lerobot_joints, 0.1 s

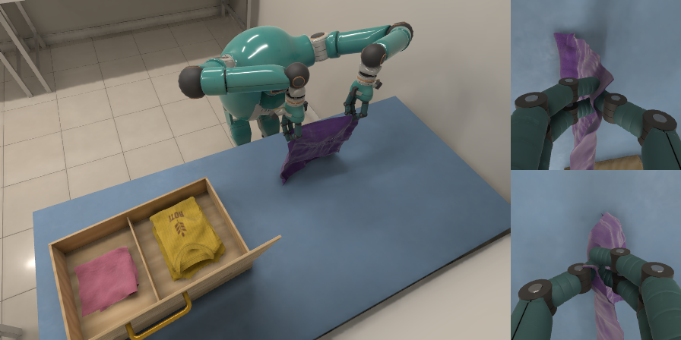R joints 145 70 -87 106 -65 91 68, 476 -139 274, 15 1 -99, -99 3 -15, 0, tips 0 0 141, 12 2 143, -12 4 145. L joints 139 67 -80 103 112 -93 -114, 485 123 274, 15 -4 -99, 99 -3 15, 0, tips 0 3 142, 12 -4 143, -12 -5 144. Torso joints 385. Base. Camera 1003 -588 1030, -49 30 -82, 45 89 5
{"right_j1.pos": 145.1, "right_j2.pos": 69.5, "right_j3.pos": -87.3, "right_j4.pos": 105.5, "right_j5.pos": -65.4, "right_j6.pos": 91.3, "right_j7.pos": 68.1, "right_grip.pos": 0, "right_thumb_x.pos": 0.0, "right_thumb_y.pos": -0.1, "right_thumb_z.pos": 141.4, "right_index_x.pos": 11.5, "right_index_y.pos": 2.0, "right_index_z.pos": 143.3, "right_middle_x.pos": -11.5, "right_middle_y.pos": 4.3, "right_middle_z.pos": 145.1, "left_j1.pos": 139.4, "left_j2.pos": 66.8, "left_j3.pos": -79.7, "left_j4.pos": 103.2, "left_j5.pos": 112.2, "left_j6.pos": -93.5, "left_j7.pos": -113.8, "left_grip.pos": 0, "left_thumb_x.pos": 0.0, "left_thumb_y.pos": 2.7, "left_thumb_z.pos": 141.7, "left_index_x.pos": 11.5, "left_index_y.pos": -4.2, "left_index_z.pos": 143.5, "left_middle_x.pos": -11.5, "left_middle_y.pos": -5.0, "left_middle_z.pos": 143.9, "t1.pos": 385.1, "forward.pos": 0.0, "left.pos": 0.0, "turn_left.pos": 0.0}

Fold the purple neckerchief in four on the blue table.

{"right_j1.pos": 143.1, "right_j2.pos": 68.0, "right_j3.pos": -88.7, "right_j4.pos": 102.2, "right_j5.pos": -67.6, "right_j6.pos": 89.6, "right_j7.pos": 65.3, "right_grip.pos": 0, "right_thumb_x.pos": 0.0, "right_thumb_y.pos": 19.9, "right_thumb_z.pos": 127.1, "right_index_x.pos": 11.5, "right_index_y.pos": -13.8, "right_index_z.pos": 134.5, "right_middle_x.pos": -11.5, "right_middle_y.pos": -14.2, "right_middle_z.pos": 133.8, "left_j1.pos": 137.2, "left_j2.pos": 65.1, "left_j3.pos": -80.5, "left_j4.pos": 99.8, "left_j5.pos": 109.6, "left_j6.pos": -92.2, "left_j7.pos": -116.4, "left_grip.pos": 0, "left_thumb_x.pos": 0.0, "left_thumb_y.pos": -16.2, "left_thumb_z.pos": 129.2, "left_index_x.pos": 11.5, "left_index_y.pos": 12.0, "left_index_z.pos": 134.9, "left_middle_x.pos": -11.5, "left_middle_y.pos": 11.2, "left_middle_z.pos": 135.1, "t1.pos": 385.0, "forward.pos": 0.0, "left.pos": 0.0, "turn_left.pos": 0.0}
